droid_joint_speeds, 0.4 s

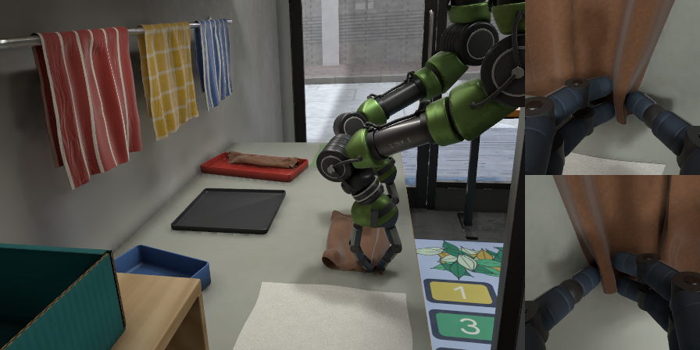R joints -23 -13 79 14 -101 21, 244 -125 18, 4 0 -100, 100 1 4, 10, tips 0 -19 146, 12 9 147, -12 9 147. L joints -22 -13 79 14 -101 21, 248 125 18, 3 0 -100, -100 -1 -3, 9, tips 0 20 146, 12 -9 147, -12 -4 147. Torso joints 831. Base. Camera 240 981 515, 24 -91 -33, -97 -24 -6

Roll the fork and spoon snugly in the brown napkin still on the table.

[0.00, 0.01, -0.01, 0.00, 0.00, 0.00, 1.00, 0.000, 0.013, 0.000, 0.000, -0.013, 0.000, 0.000, -0.014, 0.000, 0.01, 0.01, 0.00, 0.00, 0.00, 0.00, 1.00, 0.000, -0.012, 0.000, 0.000, 0.012, -0.002, 0.000, 0.004, -0.001, 0.000, 0.000, 0.000, 0.000]
